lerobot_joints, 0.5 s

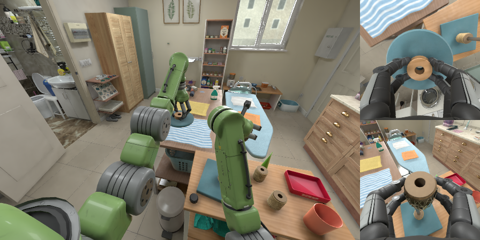R joints -31 8 79 56 96 118 -99, 632 -76 412, 78 -35 -52, -41 -91 0, 54, tips 19 -34 146, 18 36 146, -18 36 146, -18 -35 146. L joints 3 79 28 11 73 -162 138, 686 230 379, 0 -1 -100, -38 -93 1, 33, tips 18 24 146, 18 -26 146, -18 -25 146, -18 24 146. Torso joints 822. Camera 120 31 749, 79 27 -56, 33 -95 0
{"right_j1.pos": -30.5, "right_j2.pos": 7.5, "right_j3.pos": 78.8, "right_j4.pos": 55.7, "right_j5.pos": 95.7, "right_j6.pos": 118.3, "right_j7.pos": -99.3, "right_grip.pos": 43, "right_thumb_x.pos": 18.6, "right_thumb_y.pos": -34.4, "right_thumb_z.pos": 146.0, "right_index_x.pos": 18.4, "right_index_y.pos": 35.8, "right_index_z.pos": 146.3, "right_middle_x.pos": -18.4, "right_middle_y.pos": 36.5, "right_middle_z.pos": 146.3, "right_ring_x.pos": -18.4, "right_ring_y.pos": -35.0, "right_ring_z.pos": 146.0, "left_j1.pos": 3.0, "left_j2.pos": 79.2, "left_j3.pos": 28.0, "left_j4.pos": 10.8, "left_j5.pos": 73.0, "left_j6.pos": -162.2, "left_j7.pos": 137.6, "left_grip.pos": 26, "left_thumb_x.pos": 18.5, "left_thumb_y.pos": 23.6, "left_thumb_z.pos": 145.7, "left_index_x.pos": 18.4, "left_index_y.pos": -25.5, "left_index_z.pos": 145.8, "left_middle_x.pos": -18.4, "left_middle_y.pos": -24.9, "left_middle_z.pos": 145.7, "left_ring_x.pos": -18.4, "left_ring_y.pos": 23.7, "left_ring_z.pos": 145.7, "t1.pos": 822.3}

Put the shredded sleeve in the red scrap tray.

{"right_j1.pos": -16.4, "right_j2.pos": 3.9, "right_j3.pos": 77.7, "right_j4.pos": 58.1, "right_j5.pos": 107.6, "right_j6.pos": 110.0, "right_j7.pos": -98.6, "right_grip.pos": 32, "right_thumb_x.pos": 18.5, "right_thumb_y.pos": -21.0, "right_thumb_z.pos": 143.5, "right_index_x.pos": 18.4, "right_index_y.pos": 15.1, "right_index_z.pos": 141.8, "right_middle_x.pos": -18.4, "right_middle_y.pos": 15.0, "right_middle_z.pos": 141.7, "right_ring_x.pos": -18.4, "right_ring_y.pos": -15.4, "right_ring_z.pos": 141.6, "left_j1.pos": 3.0, "left_j2.pos": 79.4, "left_j3.pos": 28.1, "left_j4.pos": 10.5, "left_j5.pos": 73.1, "left_j6.pos": -162.3, "left_j7.pos": 137.7, "left_grip.pos": 14, "left_thumb_x.pos": 17.1, "left_thumb_y.pos": -8.5, "left_thumb_z.pos": 129.6, "left_index_x.pos": 20.4, "left_index_y.pos": 19.5, "left_index_z.pos": 120.8, "left_middle_x.pos": -16.4, "left_middle_y.pos": 19.1, "left_middle_z.pos": 122.6, "left_ring_x.pos": -16.4, "left_ring_y.pos": -19.2, "left_ring_z.pos": 122.7, "t1.pos": 821.4}
